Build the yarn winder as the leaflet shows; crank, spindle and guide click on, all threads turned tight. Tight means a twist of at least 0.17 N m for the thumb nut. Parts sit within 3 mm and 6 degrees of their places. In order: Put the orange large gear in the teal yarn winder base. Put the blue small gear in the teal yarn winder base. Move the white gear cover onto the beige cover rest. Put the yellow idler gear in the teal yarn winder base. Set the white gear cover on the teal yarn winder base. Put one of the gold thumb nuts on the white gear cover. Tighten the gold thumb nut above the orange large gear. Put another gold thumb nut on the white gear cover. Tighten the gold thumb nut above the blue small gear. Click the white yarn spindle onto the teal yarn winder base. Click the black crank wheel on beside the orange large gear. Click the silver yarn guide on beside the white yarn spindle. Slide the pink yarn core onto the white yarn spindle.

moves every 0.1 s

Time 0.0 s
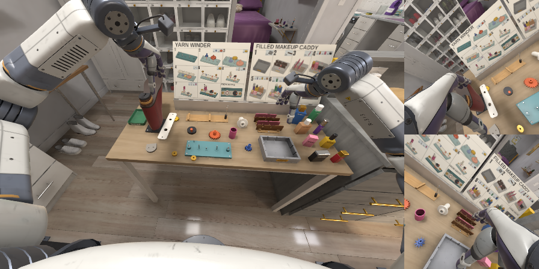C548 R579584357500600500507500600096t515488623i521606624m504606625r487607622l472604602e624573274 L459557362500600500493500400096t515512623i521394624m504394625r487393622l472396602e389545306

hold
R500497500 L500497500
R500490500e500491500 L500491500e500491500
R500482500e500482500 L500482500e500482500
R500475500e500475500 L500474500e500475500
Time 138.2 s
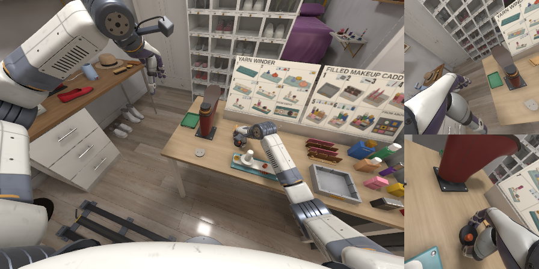C548 R550650370500600500467500595046t515516624i524576625m506577625r490540565l479539558e583622272 L459558362500600500493500400096t515512623i521394624m504394625r487393622l472396602e389545306

Rr500500497l501501497
Rt502526494i499486497m499485496r500500497
Ri498485497r500500497l500500498
Rr500500497l500500498
hold
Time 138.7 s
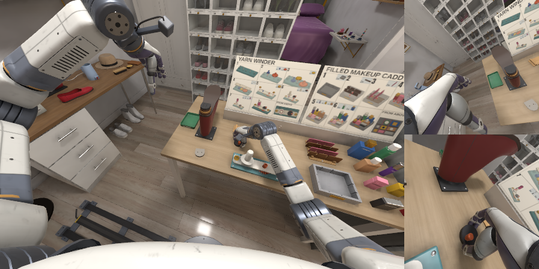C548 R550650370500600500467500595044t515517624i524576625m506576625r490540560l479540554e583622272 L459558362500600500493500400096t515512623i521394624m504394625r487393622l472396602e389545306

Ri499486498m500486496r500501497l500501498
R501495499500499500500
R503485498500497500500
R512475492500489500500r499501498l500501499
R524470483500477500500
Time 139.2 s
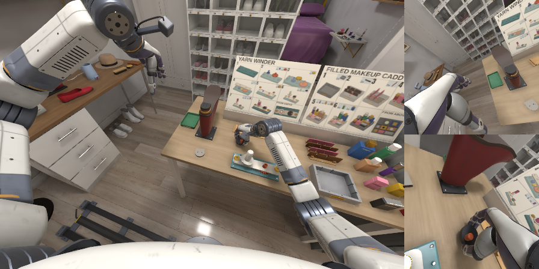C548 R551645368500600500462500592044t515517624i524575626m506576625r490541557l478541552e586621272 L459558362500600500493500400096t515512623i521394624m504394625r487393622l472396602e389545306

R534471474500466500500
R537475468500460500500
R534481463499457500500e534481491
R529486459499456500500
R522490456499455501500
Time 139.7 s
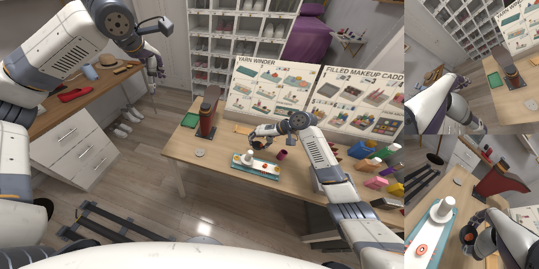C548 R568633350501600501410500543044t515517624i524575626m506576625r490542556l478541551e604612268 L459558362500600500493500400096t515512623i521394624m504394625r487393622l472396602e389545306

R516494454499457501500
R511498455499460501500
R506501457499464500500
R502505465499471500500e514490492
R501509476499481500500e513491493
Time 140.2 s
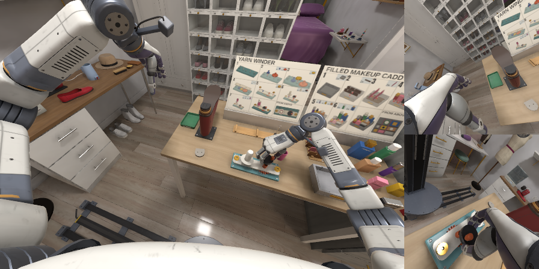C548 R572633330500600501401500485044t515517624i524575626m506576625r490542556l478541551e612607262 L459558362500600500493500400096t515512623i521394624m504394625r487393622l472396602e389545306

R500509487499489500500e507495496
R500505494
hold
hold
hold
R500501500499500501500
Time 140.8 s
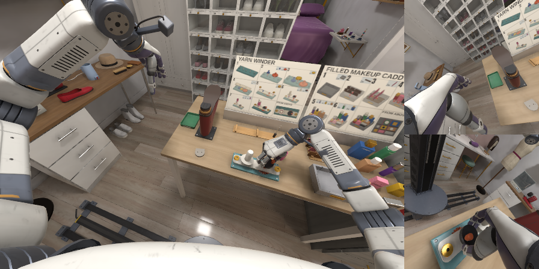C548 R572635328500600500402500479044t515517624i524575626m506576625r490542556l478541551e614605261 L459557362500600500493500400096t515512623i521394624m504394625r487393622l472396602e389545306

R500502500500500502500
R500504499500499503500
R500505499
R500505500
R500504500
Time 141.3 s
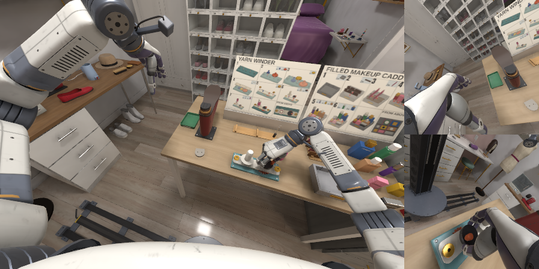C548 R572637328497600500403497478044t515517624i524575626m506576625r490542556l478541551e614606261 L459557362500600500493500400096t515512623i521394624m504394625r487393622l472396602e389545306

R500505500
R500505500
R500505500
R500505500
R500504500
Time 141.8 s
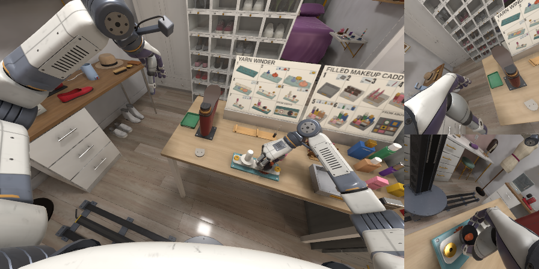C548 R572639328497600500403497478044t515517624i524575626m506576625r490542556l478541551e613607260 L459557362500600500493500400096t515512623i521394624m504394625r487393622l472396602e389545306

hold
R500501500
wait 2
R500502500t502534490i497482495m501482494r500501500
R500505500t502536489i497481495
R500507500t502537489m500481494
R500508500
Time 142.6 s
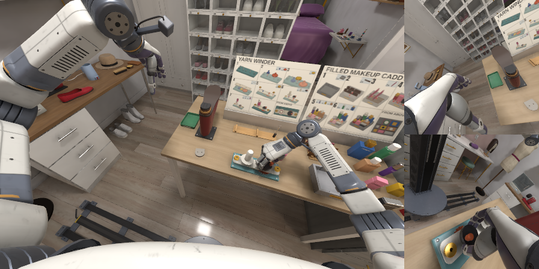C548 R572640328497600501403497478043t515517624i523575625m507576625r490543556l478541551e614607260 L459557362500600500493500400096t515512623i521394624m504394625r487393622l472396602e389545306

R500510501
R500511501
R500512501
R500513501
R500514500
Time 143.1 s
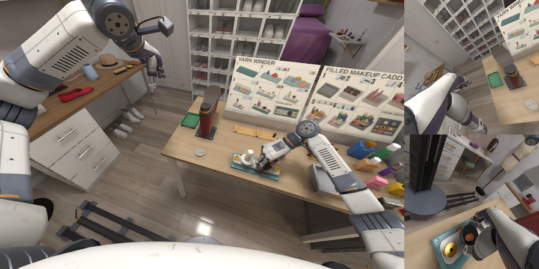C548 R572640329497600501403497478043t515517624i523575625m507575625r490543556l478541551e614607261 L459557362500600500493500400096t515512623i521394624m504394625r487393622l472396602e389545307

R501501502500500500500
R501501501
hold
hold
hold
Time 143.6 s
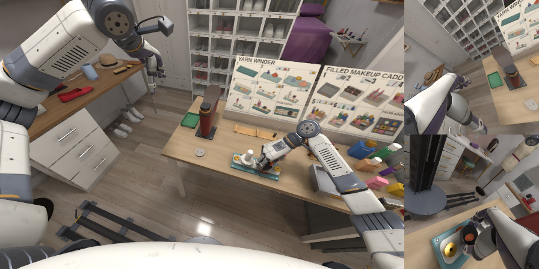C548 R572640328497600501403497478043t515517624i523575625m507576625r490543556l478541551e614607260 L459557362500600500493500400096t515512623i521394624m504394625r487393622l472396602e389545306

hold
R500502501499500500500
R500501500
R500500500
R500499500
R500498500
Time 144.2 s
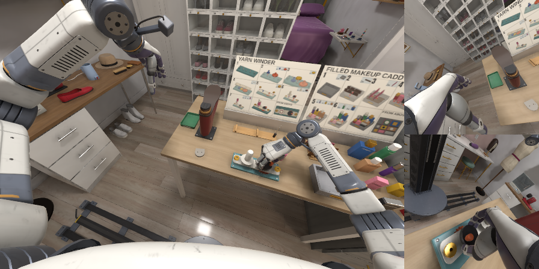C548 R572640328497600500403497478043t515517624i523575625m507576625r490543556l478541551e613607260 L459557362500600500493500400096t515512623i521394624m504394625r487393622l472396602e389545306

hold
hold
R500499500
hold
Rt504537488r500501499
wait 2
R500501500
R500502500t503528493i499486497m499486496
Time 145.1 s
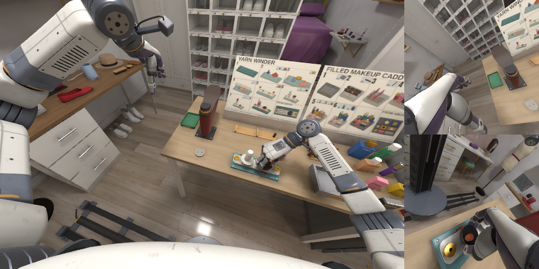C548 R572639328497600501403497478043t515517624i523575625m507576625r490543556l478541551e613607260 L459557362500600500493500400096t515512623i521394624m504394625r487393622l472396602e389545306

R500503500t501510499i500495500m500495499
Rt500499500i500501500m500501500
Rt499497500i499503500m500503500
R500501500t499496500i499505500m500505500
Rt500492500i500509500m500509500r500498504l500499502
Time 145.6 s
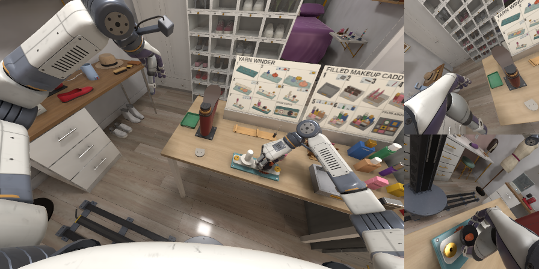C548 R572640328497600500403497478051t515513624i523579625m507579625r490543556l478542551e613607260 L459557362500600500493500400096t515512623i521394624m504394625r487393622l472396602e389545306

Rt500495500i500506500m500505500r500499503l501498505
Rt500498500i500502500r500498506l500499504
R500498500t500501500r500499504
R500491500r500500504l500500502
R500482500r500500502
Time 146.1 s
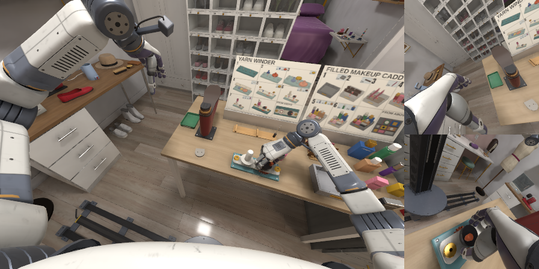C548 R572639328497600500403497478060t515509625i523584625m507585625r490541563l478540556e613607260 L459557362500600500493500400096t515512623i521394624m504394625r487393622l472396602e389545306

R500478500r500500502l500500502
R500479500r500500502e508488504
R500480500r500500502l501500501e511484504
R501480500r500499501l501500501
R500480500
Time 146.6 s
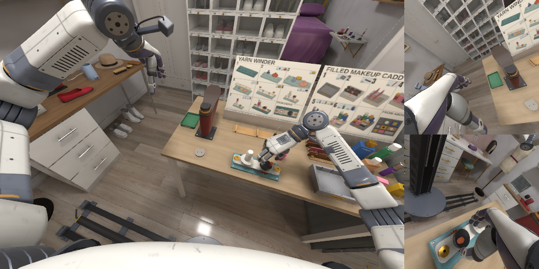C548 R572629328497600501403498478060t515509625i523584625m507584625r490541566l479540559e617601262 L459557362500600500493500400096t515512623i521394624m504394625r487393622l472396602e389545306

R500479500l500499501
R500480500e506488504
R500481500e510483503
R500488500
hold
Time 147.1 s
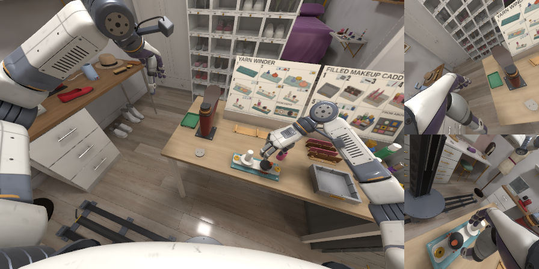C548 R572620328497600501403497478060t515509625i523584625m507584625r490540566l478539559e620595264 L459558362500600500493500400096t515512623i521394624m504394625r487393622l472396602e389545306

hold
hold
Ri500501500m500499500
Rt500495501i498507501m499489497
Rt500487500i495515500m498468479
Rt500482499i494517499m499463461
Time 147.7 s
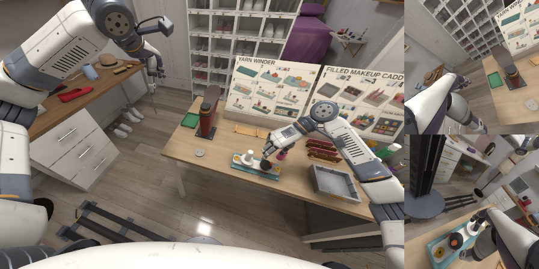C548 R572619328497600500403497478062t515503625i521592626m505568618r490540566l478539559e620595264 L459557362500600500493500400096t515512623i521394624m504394625r487393622l472396602e389545306

Rt500484498i494513498m501476458
Rm501491476
Rm501497491
Ri500502499m500500495
hold
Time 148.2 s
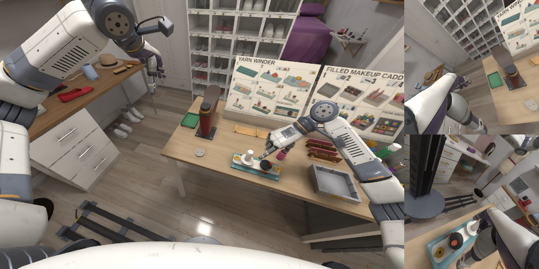C548 R572619328497600500403497478070t515488623i515603625m506543575r490540566l478539559e620596264 L459557362500600500493500400096t515512623i521394624m504394625r487393622l472396602e389545306

hold
hold
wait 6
R504495506500507500500t500515501i499490500
R508491512500515500500t500517501i499489500
R513490521500525500500t500514501i500489500
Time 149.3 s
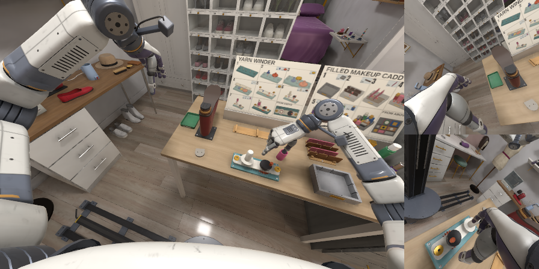C548 R574617331497600501400497490050t515502624i515591625m506544574r490540566l478539559e621595264 L459558362500600500493500400096t515512623i521394624m504394625r487393622l472396602e389545306

R515493526500531501500t500512500i500490500
R519495531500537501500t500514500i500488500
R520496532500540501500t500512500i500489500
R521497533500541500500t500510500i500489500
R520499533501541500500t500509500i500488500
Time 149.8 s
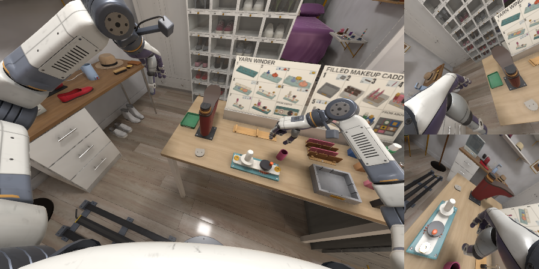C548 R583615346497600502415497552024t515520625i515574626m506544574r490540566l478539559e623594261 L459557362500600500493500400096t515512623i521394624m504394625r487393622l472396602e389545306

R520500533501540500500t500509500i500487500
R520501533501540500500t500510500i500494500
R519501533501540500500t500504500i500494500
R519502534501541500500t500504500
R520503534502542500500t501503499i501494499
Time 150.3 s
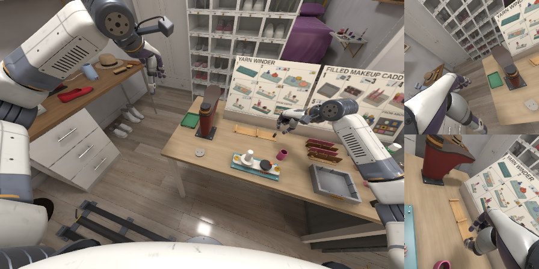C548 R593616363498600504468496595008t515530625i515563626m506544574r490540566l478539559e621594263 L459557362500600500493500400096t515512623i521394624m504394625r487393622l472396602e389545306

R520505533502540500500t501511497i502488496m500500498r500501498l501501498
R519506533501539499500t500501500i500500499m500500501r500500501l501500500
R518508532500538499500i499504501m500500501r500500501l500500501
R515509528501534499500
R513510524501529499500
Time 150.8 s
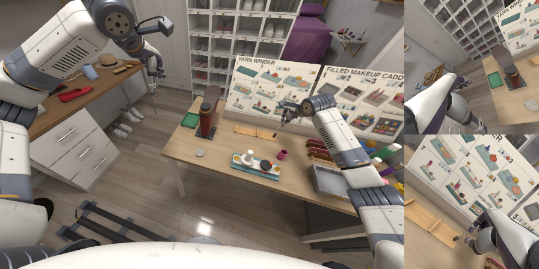C548 R602619378501600505529495595006t515532624i516561625m506544575r490540566l478539560e613597273 L459558362500600500493500400096t515512623i521394624m504394625r487393622l472396602e389545306

R509512517501521499500
R506511511500514499500
R503509505500507499500
hold
hold
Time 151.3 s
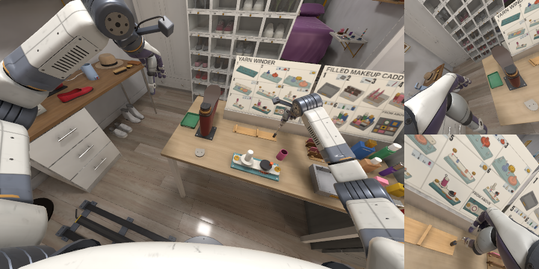C548 R605623382503600506545494589006t515532624i515561625m506544575r490540566l478539560e608599279 L459557362500600500493500400096t515512623i521394624m504394625r487393622l472396602e389545306

hold
R500508499
R501516498
R501519498
R500515499
R500509500
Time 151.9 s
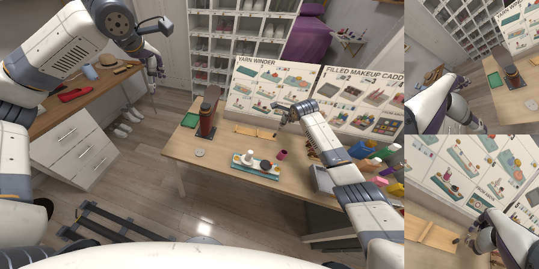C548 R605629381503600505545494589006t515532624i515561625m506544575r490540566l478539560e607601277 L459557362500600500493500400096t515512623i521394624m504394625r487393622l472396602e389545306

R500503500
hold
Rt500505500i500496500
hold
Rt500505500i501495500
